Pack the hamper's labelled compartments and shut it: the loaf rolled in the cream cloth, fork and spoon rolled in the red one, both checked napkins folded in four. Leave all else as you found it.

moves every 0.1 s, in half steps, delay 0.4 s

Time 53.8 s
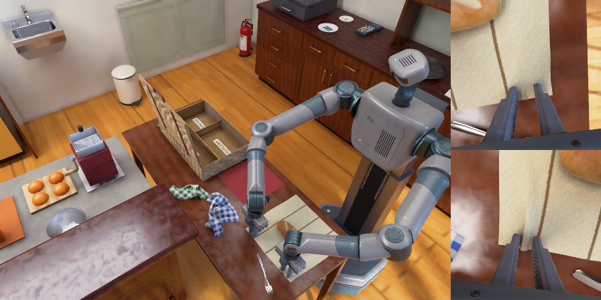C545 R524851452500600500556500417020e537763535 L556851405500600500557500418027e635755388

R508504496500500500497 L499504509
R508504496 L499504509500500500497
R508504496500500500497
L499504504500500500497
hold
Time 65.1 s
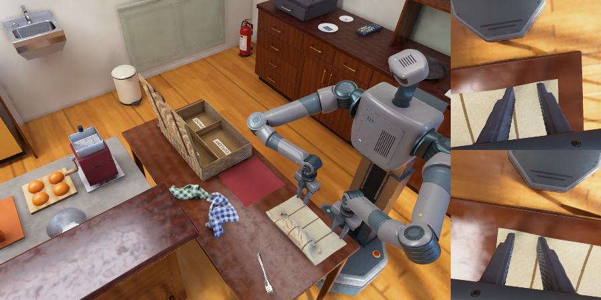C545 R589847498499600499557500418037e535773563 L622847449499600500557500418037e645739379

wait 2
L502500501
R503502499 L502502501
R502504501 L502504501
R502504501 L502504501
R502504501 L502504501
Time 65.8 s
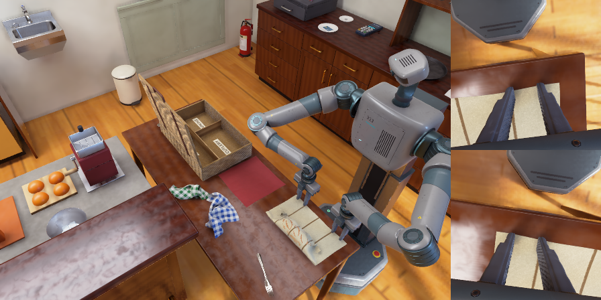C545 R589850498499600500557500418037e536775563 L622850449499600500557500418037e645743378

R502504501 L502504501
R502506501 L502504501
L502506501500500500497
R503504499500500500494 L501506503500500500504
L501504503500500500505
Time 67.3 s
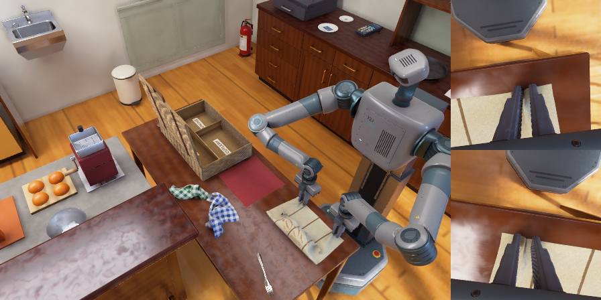C545 R590851497500600499557500418012e536776562 L621851451500600500557500418013e644744379

R505502496 L498504506500500500497
L499502504
hold
R501504498500500500497
hold
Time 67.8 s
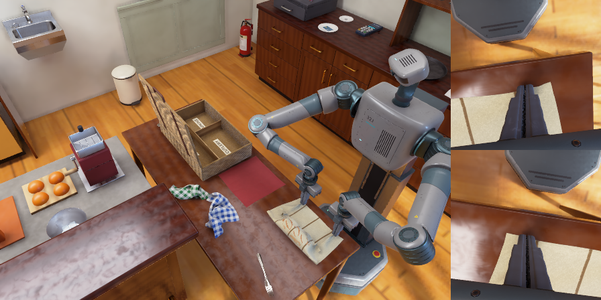C545 R590851496500600500557500418002e537776561 L621851452500600500557500418002e643744380

hold
R500492500 L499490502
R498478499 L497478501
R493460495 L495460497
R492446494 L492446494
R488440492501500498500 L488438492503500499500
R484438489 L485438490
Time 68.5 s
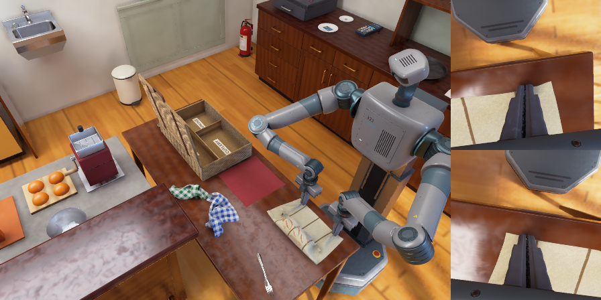C545 R590850495500600500557500418002e537776560 L620850452500600500557500418002e642744381

R480440486502500497500 L480440486502500497500
R477442484502500497500 L477442484502500497500e509444497
R474444482505500496500e487454491 L474444482503500495500e511444498
R470446480e488454489 L472446481
R468450476503500495500 L467452477503500495500
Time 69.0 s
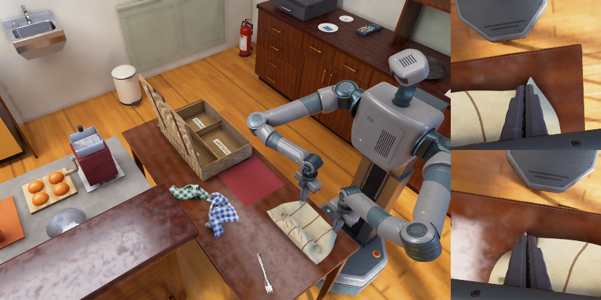C545 R588839494500600500557500418002e534770559 L618839450500600501557501418002e644735379

R465458473503500495500 L464458475503500495500
R460464473505500493500 L459464472505500493500
R457470470506500492500 L457468470506500492500
R456474469506500492500 L456474469506500492500
R454478468506500492500 L454478468506500492500
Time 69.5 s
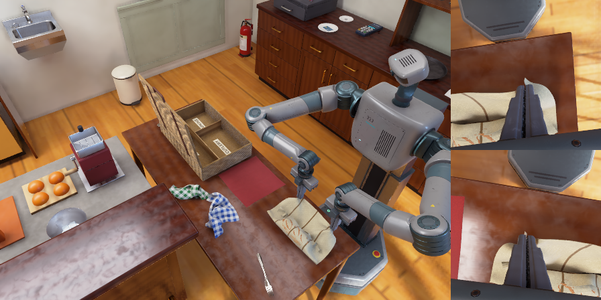C545 R581828489504600502557500418002e532760557 L611828446504600503557500418002e647724378

R452482467506500492500 L452482467506500492500
R452484467505500493500 L455486467506500492500e487504508
R460490473505500493500 L460490473505500493500e488502506
R472494481 L470494480
R485498490 L484496489501500498500
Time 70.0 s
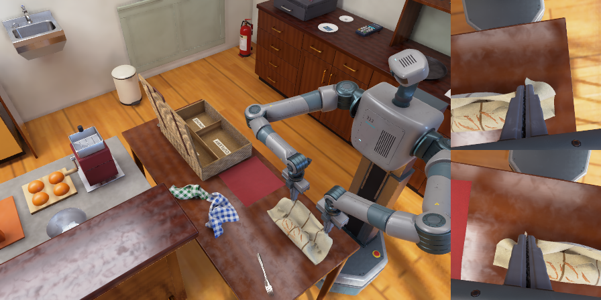C545 R571822482510599507557500418002e531755556 L601822439510599507557500418002e648720377

hold
R500498500
hold
hold
hold
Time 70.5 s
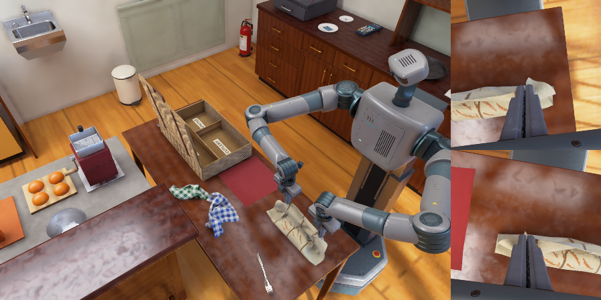C545 R564821477514599509557500418002e531753553 L594820434514599510557500418002e646720378

L502500501
L502500501
R500498500 L502500501
hold
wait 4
R495500497502500497500 L493500495501500498500
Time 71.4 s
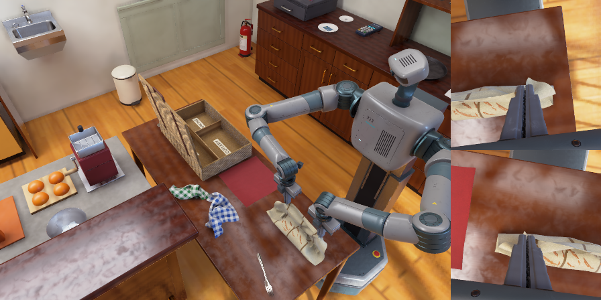C545 R564820477514599509557500418002e531753552 L594821434514599510557500418002e646721379

R485500490503500495500 L485500490502500497500
R473502483505500493500 L475502480505500493500
R464506478506500492500 L467506474506500492500
R461510476507500490500 L463510469507500490500
R459514474507500490500 L462512471507500490500
R461516476507500490500 L463516472508500488500
R460518477507500490500 L465518473508500488500
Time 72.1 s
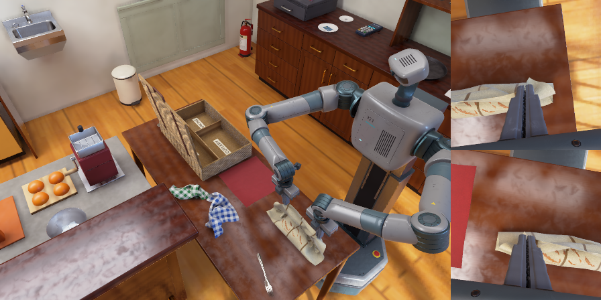C545 R562821476516598511557500418002e531754551 L592821433515598511557500418002e645722379

R464522478508500488500 L467524474508500488500
R466526479508500488500 L469528474508500488500
R466532482510500490500 L473534476508500488500
R470536484510500490500 L474536477508500488500
R476540486508500488500 L478540482508500488500
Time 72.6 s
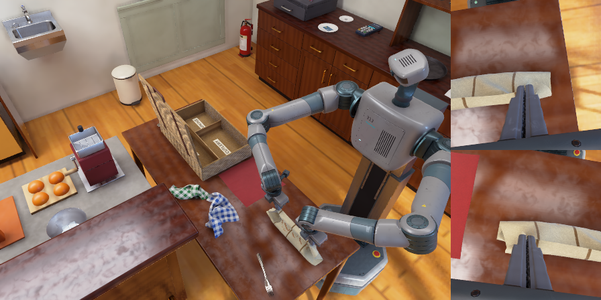C545 R553824470524596516557500418002e533755544 L583824426524595517557500418002e640729382

R480544491508500488500 L481542485508500488500
R486548495509500487500 L491546492509500487500
R496550499511500488500 L499550494509500487500
R502550504511500488500 L504552501509500487500
R507550507511500488500 L508552503507500486500
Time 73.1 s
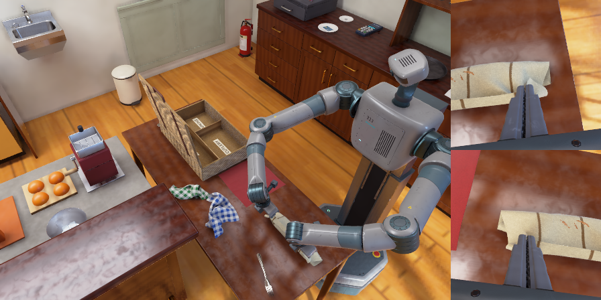C545 R545831466533591523557500418002e536759535 L577831421533591523557500418002e633738388

R507540507510500490500 L511542505506500487500
R509532508507500493500e522516464 L511532505504500491500
Le481518524
L506506502
hold
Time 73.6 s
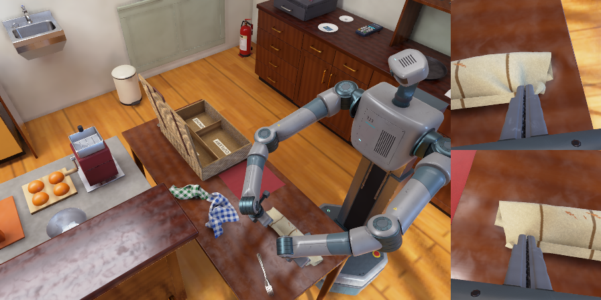C545 R544842465543586529557499418002e542766525 L576842420542586530557501418002e626751396

hold
hold
hold
hold
R501502498 L500502500
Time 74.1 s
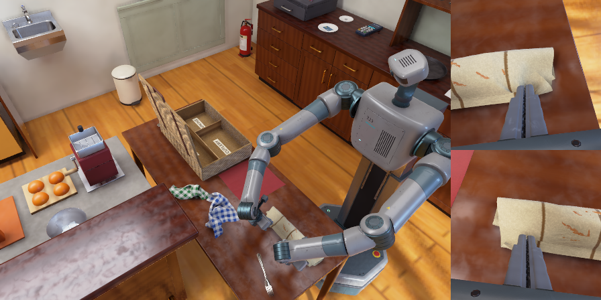C545 R545847466546583531557500418002e544768522 L577847420546583532557501418002e624755399

R502506494500500500514 L499506502498502499514
L499506502
hold
R503498499
hold
hold
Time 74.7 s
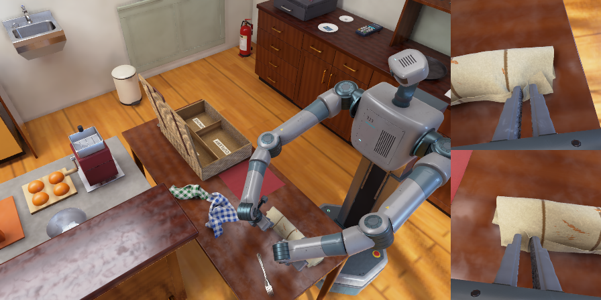C545 R545847465546583531557500417016e544768521 L576848420546583532557500418016e623755400

hold
hold
R503498502 L503496502
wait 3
R492498494498500503500 L492498494498500503500
R480496486494500508511 L480496486494500508511
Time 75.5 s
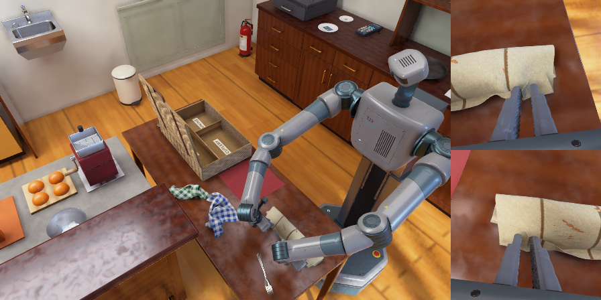C545 R545848465546583532557500418016e545768520 L576848420546583531556500417016e623756401

R472486481489500516500 L470488480489500516500
R470476480485500521520 L469476478484500523510
R475460483483500525500 L474458482483500525500
R482448488483500525510 L484446489484500523510
R490438493485500521500 L490438493486500520500
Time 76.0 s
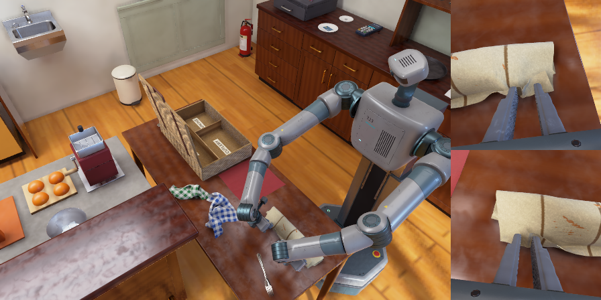C545 R543848463544585530557500418027e545768520 L574848419544585530556500417027e622755401

R497434498488500518510 L497434498489500519510
R501434503490500515500e477458530 L501434498491500516500
R502432504492500512510 L506432499491500513510
R504434508492500509500 L509434501492500512500
R508434510492500509510 L512434504492500512510e522442482
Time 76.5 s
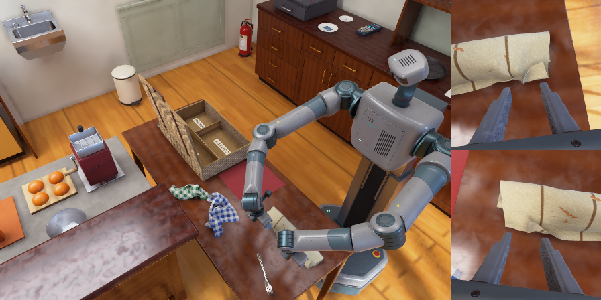C545 R538838460528594520557500418058e539761528 L569838416530594519556499417058e627744394

R509436516492500512500 L517436504493500510500
R513436516492500512509 L520436506493500510509
R515438520493500510500 L524438507493500510500
R517440521493500510504 L526440508493500510504
R515452520494500508500 L524450507494500508500
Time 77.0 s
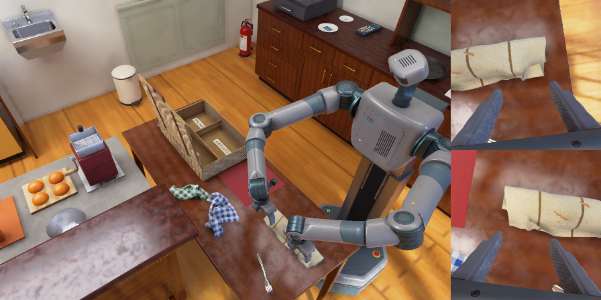C545 R538824461520597513557500418077e534753536 L570825416520597513556500417078e634730387

R514464515 L520462506495500507500
R509478508
R505490503500500500500
hold
L502498501
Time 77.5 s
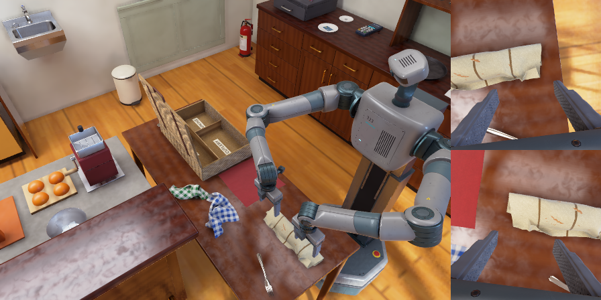C545 R541812465512599508557500418090e531746544 L574813417513599508556499417091e641719383

R503498502
hold
R506498502499496502500 L506494499500498500497
R512498496499488502500 L510492492499494502500
R518500491496478502505 L516486484497490505497
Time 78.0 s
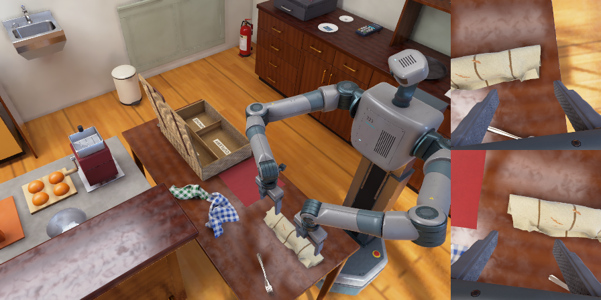C545 R542811466511599508557500418090e531745546 L575811417512599507556499417091e643717382

R526500487496470502500e504496481 L523482477495486507500
R531502483496464502503 L528478473493484507496
R534504482495460504500 L532476471493482507500
R533506484495458504503 L532476471493482507496
R532508486493458503500 L532478471494480505500e537478485
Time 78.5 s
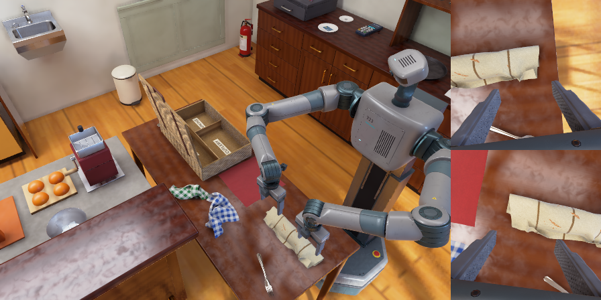C545 R544811465510599507563499422095e531745545 L577810416510599507559499420085e644716381

R530508484493458503504 L531480473494480505496
R530510484494458501500 L531478473493482507500
R530512484495458504503 L530480474493482507496
R529512483495460504500 L530480474493482507500
R529512483495460504503 L530482474494482505496
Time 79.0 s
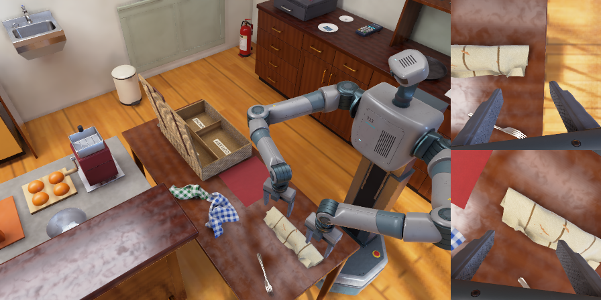C545 R550812461505600506583499445106e532745541 L583805409504600503570499428073e654711376

R526514484494460501500 L530480474494482505500
R527514485494458501503 L530480474491480506497
R526514487493458503500 L531482476491480506500
R525514485495458504500e506504485 L530482477491480506497
R525516485496458502500e508502478 L531482476494480505500
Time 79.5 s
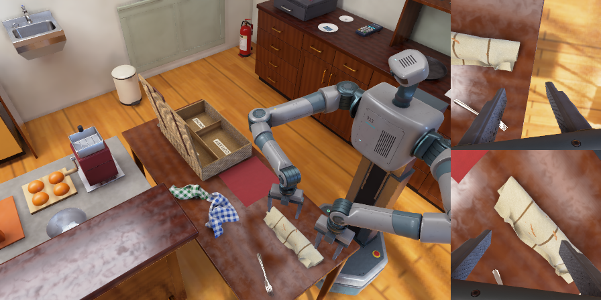C545 R556815457502600503596499472111e533747537 L589801403499600498579499438065e663707373

R525516485497458501500 L533484477495478504500
R525518485500458500500 L534484475494476501500
R525522485500460500500 L536482476494476501496e529486496
R526524484500460500500 L538482477494476501500e528484498
R525526485500460500500 L536482479493476503500
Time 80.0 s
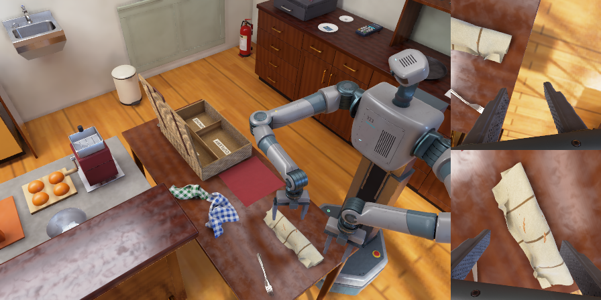C545 R561819453500600500600500504114e534748534 L595798397495600492587500451059e672704370

R522528489500458500500 L535484481493476503500
R518534491500458500500 L530488482493476503496
R513538495498458499500 L526490484494476501500
R509546497498466499500 L519494486494478501495
R504558501498478499500 L515494486494482501500
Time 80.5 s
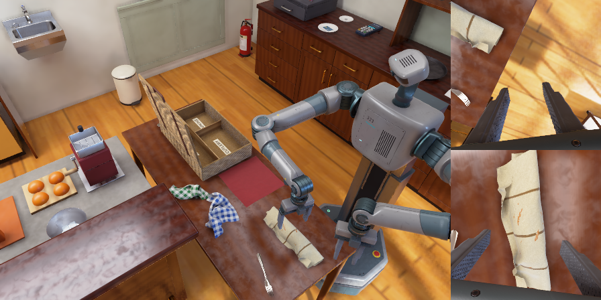C545 R566824450500600500594500534114e536750529 L603795392496599487595500468055e679701369

R503572502500490500497 L511496488493484500496
R502580504 L508496491494486501500
R502572504 L505498496496490499500
R501558503 L504498498497492501500
R501538503
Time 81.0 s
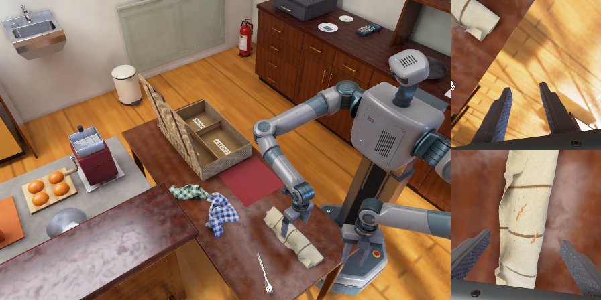C545 R569834448500600500583500556114e538755527 L608793388497598482599500483042e684700368

hold
R501506503
hold
hold
hold
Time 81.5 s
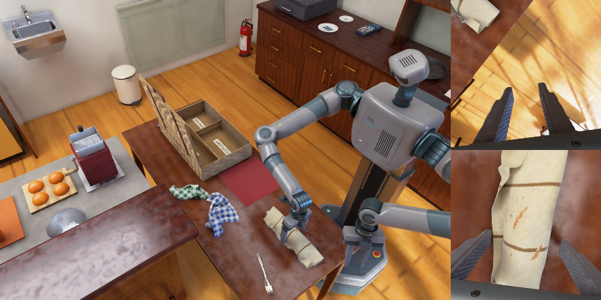C545 R569848448500600500582500557111e540764527 L608793386498598480599500490042e684699369

hold
hold
L501498506
R499498504
L499498504
L499498504
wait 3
R502498501499500502497
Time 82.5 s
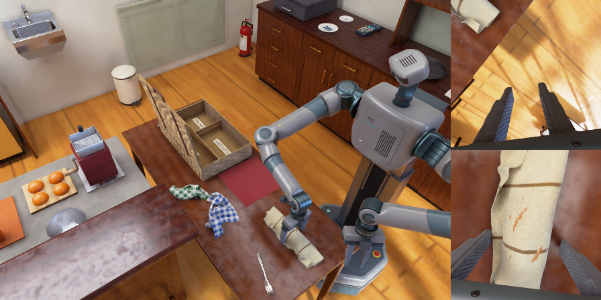C545 R569848448500600500583500556111e540764527 L608793387498598480599500490042e684699369

R501498503499500502496
R501498503500500500497
hold
R501498503500500500497
hold
R502498501500500500497
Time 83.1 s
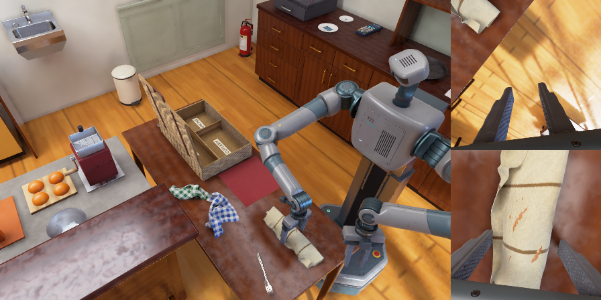C545 R569848448499600500583501556107e540764527 L608793387498598480599500490042e684699369

hold
R501498503500500500497
hold
R501498503498500499497
Re498494499
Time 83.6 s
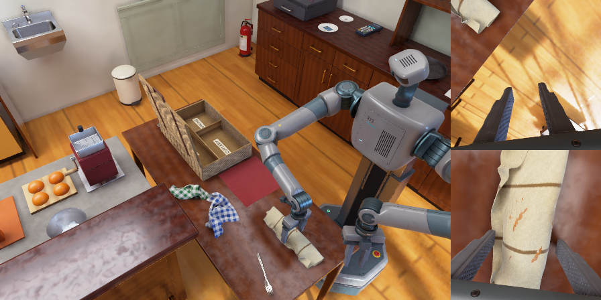C545 R569848448499600500583500556099e540764527 L608793387498598480599500490042e684699369

R501498503500500500497
hold
R501498503500500500497
hold
R501498503500500500497
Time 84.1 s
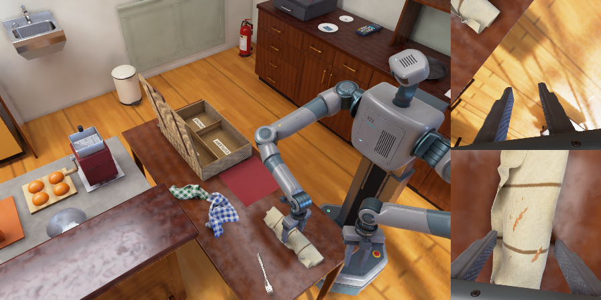C545 R569848448500600500583500556093e540764527 L608793387498598480599500490042e684699369

hold
R501498503500500500497
R501498503
R501498503500500500497
hold
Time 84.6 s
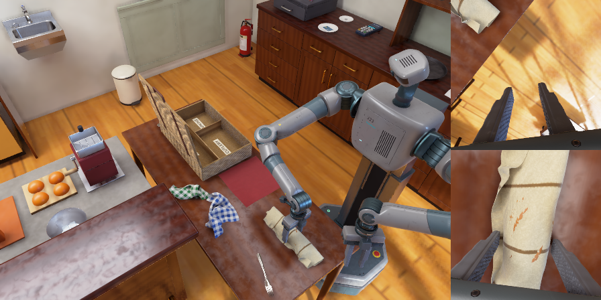C545 R569848448500600500583500556084e540763527 L608793387498598480599500490042e684699369

R501498503500500500497
hold
R501498503499500502497
hold
R501500503500500500497
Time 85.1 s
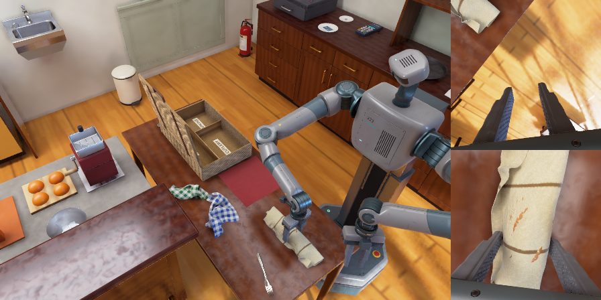C545 R569848448500600500583500556078e540763527 L608793387498598480599500490042e684699369

hold
R501498503500500500497
hold
R501498503
hold
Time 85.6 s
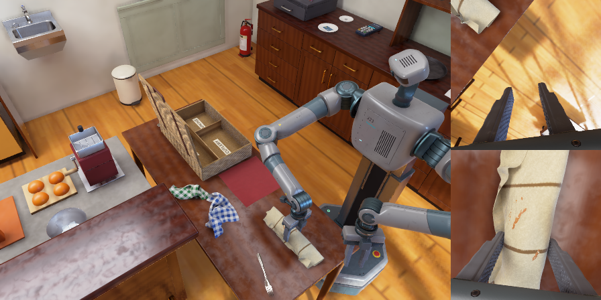C545 R569848448499600500583500556070e540763527 L608793387498598480599500490042e684699369

hold
hold
hold
R501490503
R501482503
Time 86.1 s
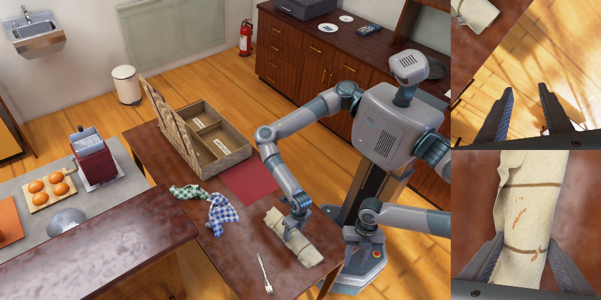C545 R569848448499600500583500557069e540763527 L608793387498598480599500490042e684699369

R501470503
R501460503
R502454501
R502452501
R502454501
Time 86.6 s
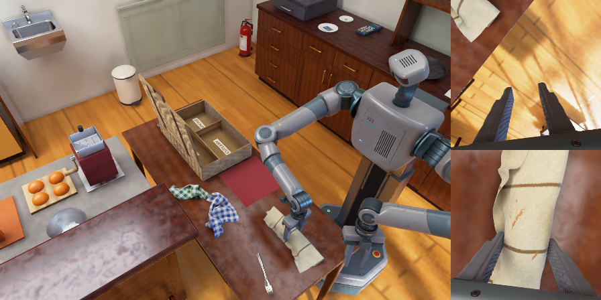C545 R569847448499600500583500556069e540763527 L608793387498598480599500490042e684699369

R501456503
R502462504
R502470504
hold
R501490503
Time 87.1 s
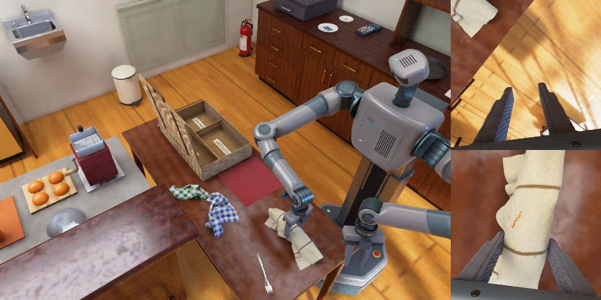C545 R569839448499600500583501556069e539758527 L608793387498598480599500490042e684699369

hold
hold
hold
hold
hold
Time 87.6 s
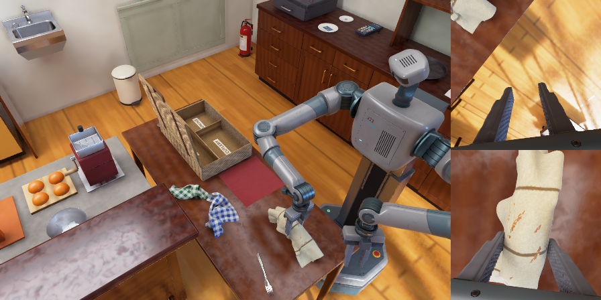C545 R569833449499600500583500556069e538755527 L608793387498598480599500490042e684699369

hold
hold
hold
hold
hold
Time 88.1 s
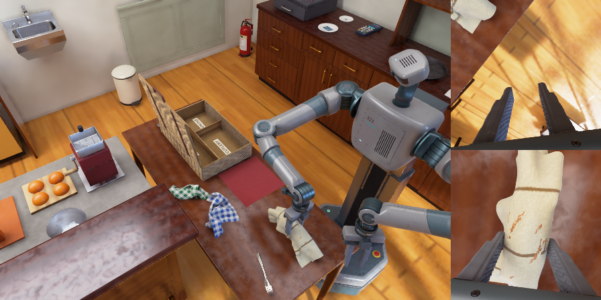C545 R569833449499600500583500556069e538755527 L608793387498598480599500490042e684699369

R499480504
R498460506
R493436510
R490420515
R482410522e485446519
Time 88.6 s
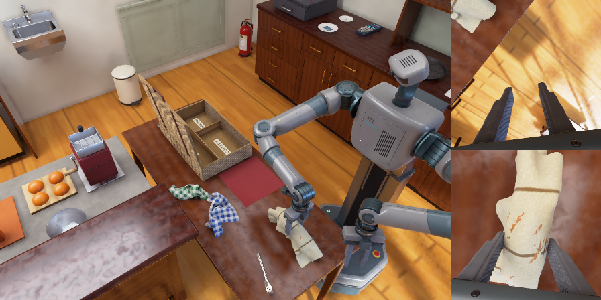C545 R569833449499600500583500556069e538755527 L608793387498598480599500490042e684699369

R477408526e483440525
R471414531498500503500
R463418535495500507500
R454426541493500510500
R445432547492500512500
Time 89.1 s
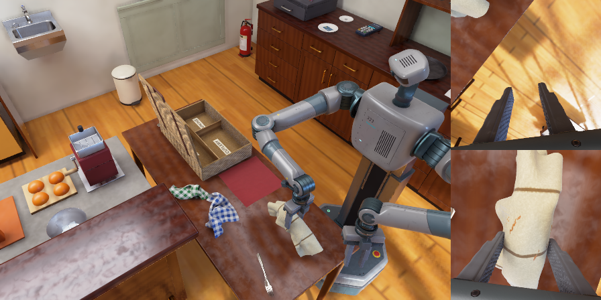C545 R567821450499600500583501556069e536748529 L608793387498598480599500490042e684699369

R439440550491500513500
R438446552492500512500
R434454554492500512500
R431460557492500512500
R429468558492500512500
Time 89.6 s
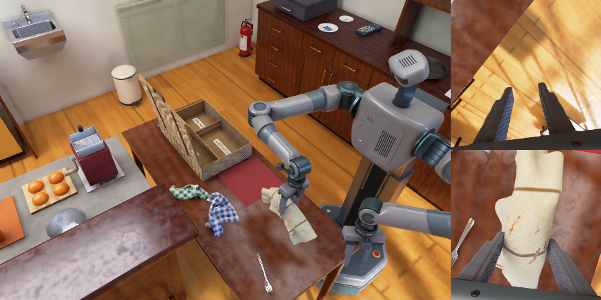C545 R558804458494600496582507556069e532737539 L608793387498598480599500490042e684700369

R431472557493500510500
R441480550494500508500e497488564
R455486537497500508500
R474492523
hold
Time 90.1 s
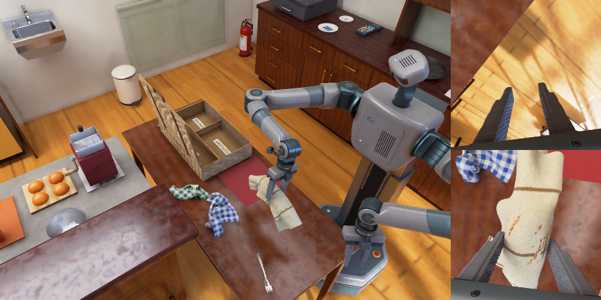C545 R544795469486598490581518556069e529732557 L608793387498598480599500490042e684700369

hold
R502498501
hold
hold
hold
